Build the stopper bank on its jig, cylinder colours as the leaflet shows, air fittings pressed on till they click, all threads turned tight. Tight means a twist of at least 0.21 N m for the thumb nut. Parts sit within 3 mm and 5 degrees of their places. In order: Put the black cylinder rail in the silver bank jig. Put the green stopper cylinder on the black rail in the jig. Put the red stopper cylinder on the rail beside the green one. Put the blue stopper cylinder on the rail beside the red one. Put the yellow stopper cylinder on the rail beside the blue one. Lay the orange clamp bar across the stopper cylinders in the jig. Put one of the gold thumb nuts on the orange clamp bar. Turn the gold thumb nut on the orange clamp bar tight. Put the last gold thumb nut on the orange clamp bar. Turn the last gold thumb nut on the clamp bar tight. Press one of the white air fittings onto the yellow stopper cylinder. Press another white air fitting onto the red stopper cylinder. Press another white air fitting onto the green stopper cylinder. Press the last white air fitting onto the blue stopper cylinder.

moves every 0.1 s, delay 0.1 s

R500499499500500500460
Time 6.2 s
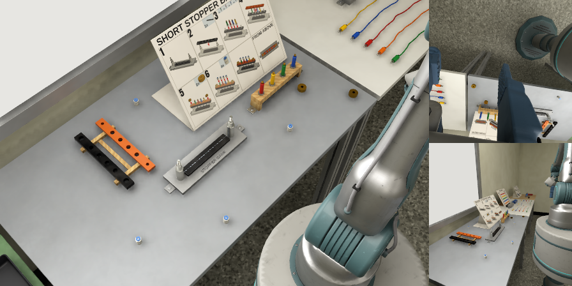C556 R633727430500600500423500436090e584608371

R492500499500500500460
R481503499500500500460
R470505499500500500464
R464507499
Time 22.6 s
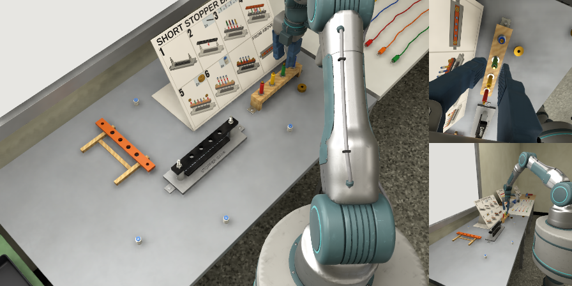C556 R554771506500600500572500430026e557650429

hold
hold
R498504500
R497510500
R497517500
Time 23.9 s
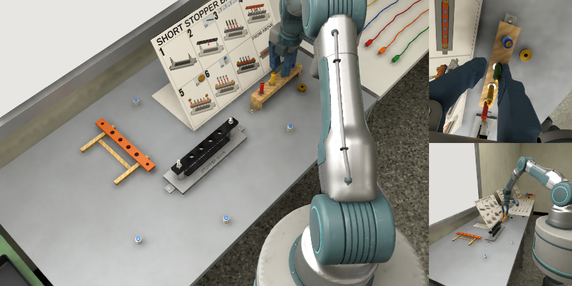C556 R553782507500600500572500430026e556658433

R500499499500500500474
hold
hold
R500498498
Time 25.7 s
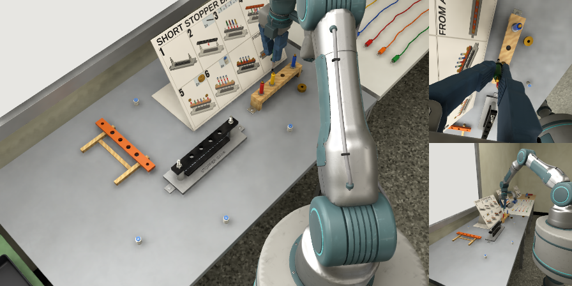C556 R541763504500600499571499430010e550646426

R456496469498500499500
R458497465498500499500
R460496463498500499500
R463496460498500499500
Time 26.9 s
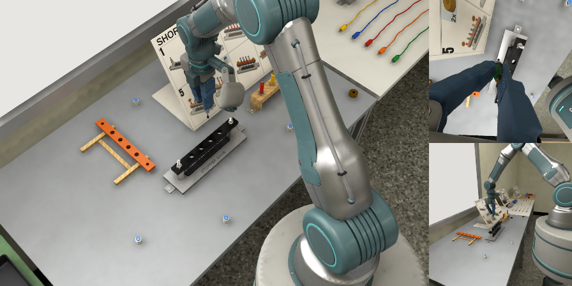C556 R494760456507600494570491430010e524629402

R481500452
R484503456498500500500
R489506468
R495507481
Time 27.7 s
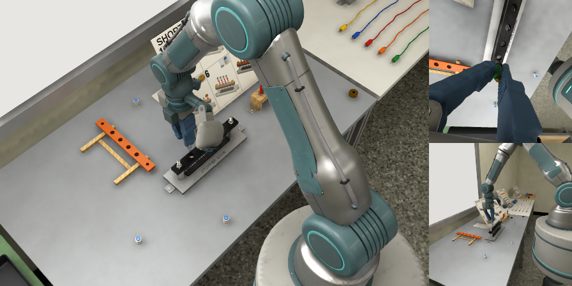C556 R484763431509599491570488430010e517625392

R501499499
R501500499
R502500500
hold
hold
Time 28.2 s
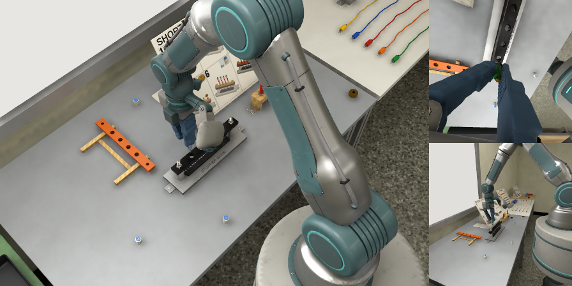C556 R484763431508599491570488430010e517625392

hold
R502503497
R502507496
R502511497
R502513498
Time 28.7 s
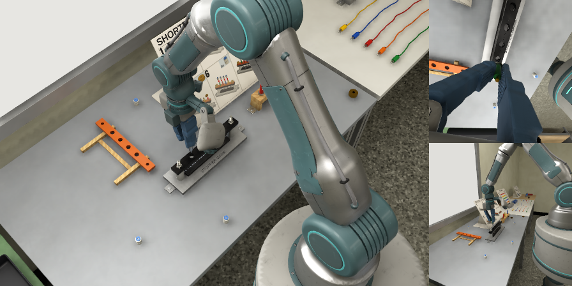C556 R484765430509599491570488430010e516626393

R502512498
R502509498
R502505499
R501502499
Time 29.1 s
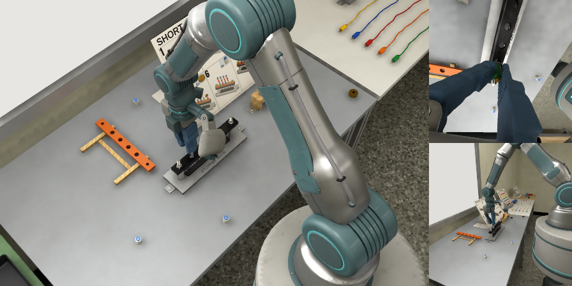C556 R485770430509599491570488430010e515629395

R500500500
R499500500
R499499500500500501500
R500499500501500502500
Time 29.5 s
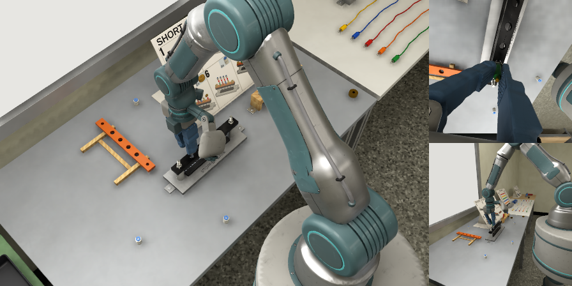C556 R485771430509599491570488430010e514629395

R501500499503500503500
R502500498505500505500
R502500497505500505500
R503500498504500504500
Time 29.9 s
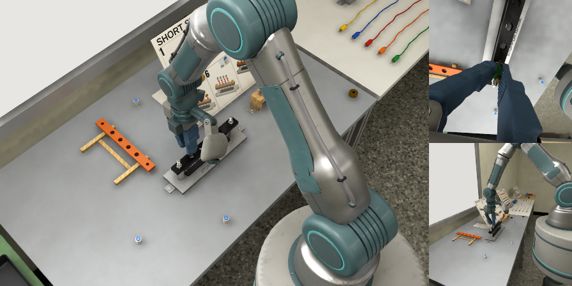C556 R485771430504600495571494430010e516627394

R503501498502500502500
R502501498501500501500
hold
hold
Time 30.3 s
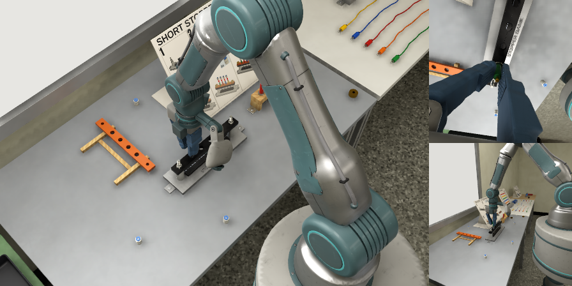C556 R486772430500600500571500429010e517626393

hold
R500503499
R501507499
R501509499
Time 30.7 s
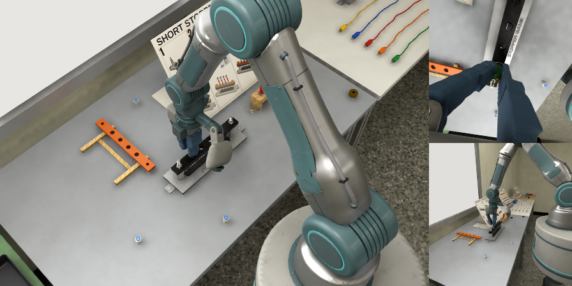C556 R486773430500600500571500429010e516626393

R501507499
R501504498
hold
hold
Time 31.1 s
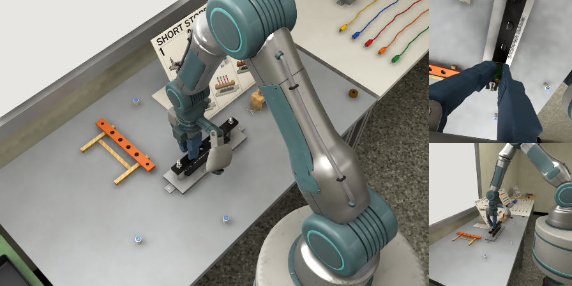C556 R486776430500600500571500429010e515628395

R501499499499500500514
hold
R500499499
hold
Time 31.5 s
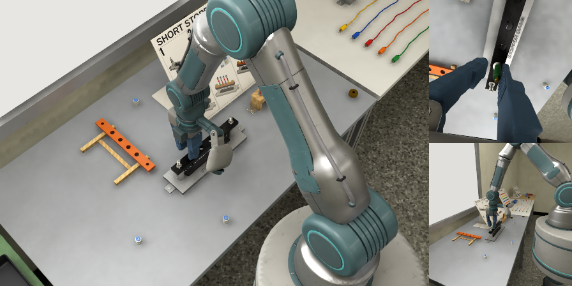C556 R486776429500600499571500429024e515628395

hold
hold
R501493499
R502486498
R502476498
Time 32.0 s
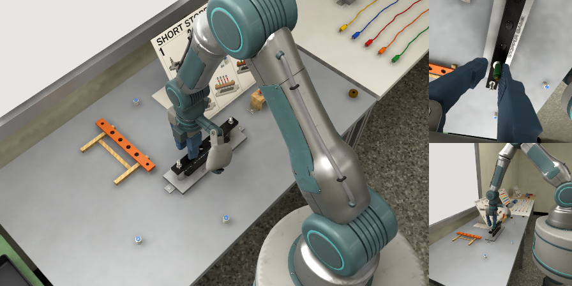C556 R486774429500600499571500429024e515628395

R503470501500500500503
R511468512
R520472523
R529484534
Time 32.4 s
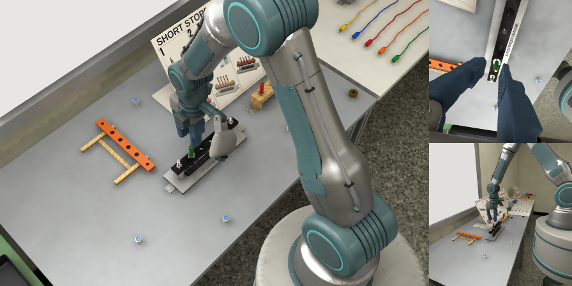C556 R489762432500600499571500429027e521622390

R534497539501500500500
R536505541
R536505541
R536505541
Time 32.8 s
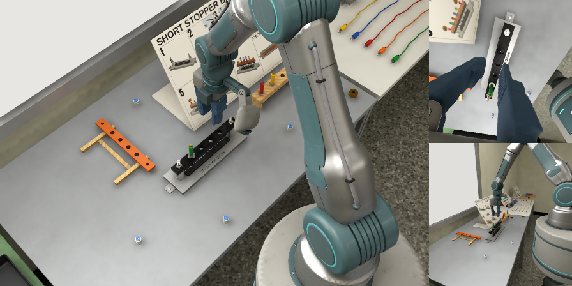C556 R503761449499600499571500429027e530622396

R536505540
R536506540
R536505540
R535505541
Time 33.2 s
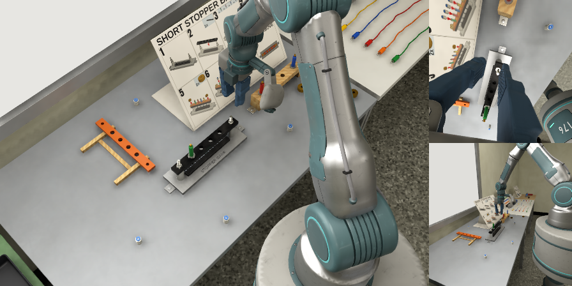C556 R518764466499600499571500430027e537627406

R535505540
R533507538
R530509533
R520511522
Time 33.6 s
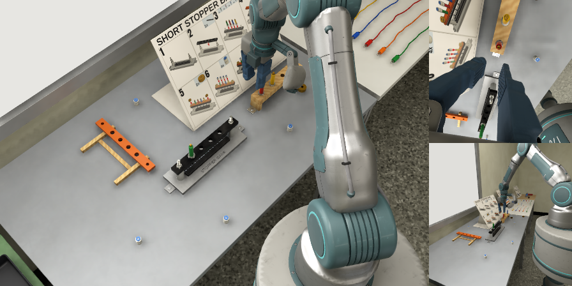C556 R533767483499600499571500429027e545635416

R510511511
R503506504
R501501500501500499500
hold
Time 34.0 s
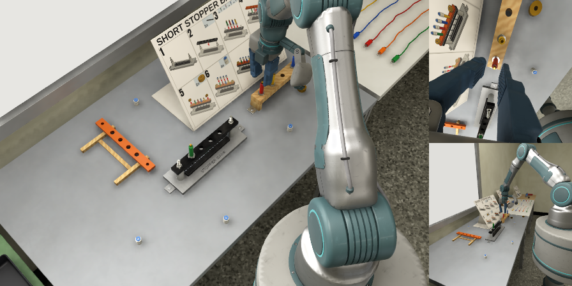C556 R537771488499600500571500430027e548640421

hold
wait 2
R499499498
R498498498
hold
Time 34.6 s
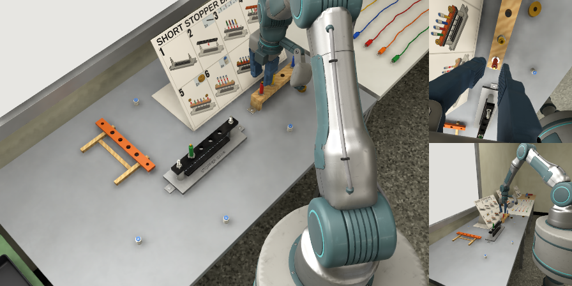C556 R537771488500600500571500429027e548640421

hold
hold
R499505499
R498511500
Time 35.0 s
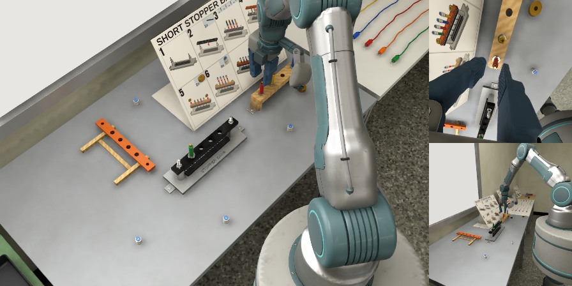C556 R537771488500600500571500429027e548640421

R498517499
R498519499
R499516499
R500511499
